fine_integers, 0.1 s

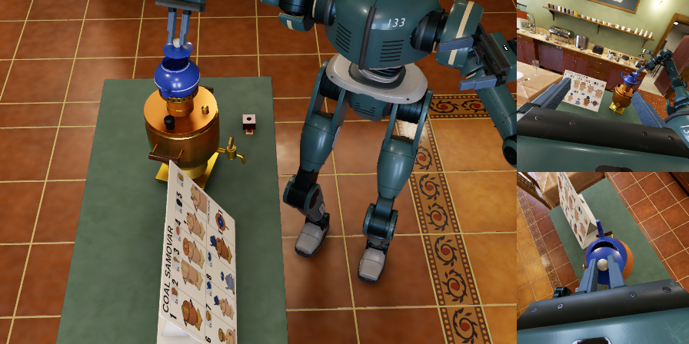R 386 -409 461, 55 9 -83, 16 -99 0, 19. L 325 235 557, 57 -82 -7, -82 -57 3, 110. Base. Camera 1464 292 1462, -59 -26 -76, -41 91 0
38609,-40939,46147,-29446,-2435,-9063,1880,32503,23497,55705,17092,-8700,15727,11000,0,0,0

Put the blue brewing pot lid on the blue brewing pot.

40030,-40714,45946,-29454,-2449,-9067,4,32503,23501,55703,17091,-8699,15726,11000,11,7,0
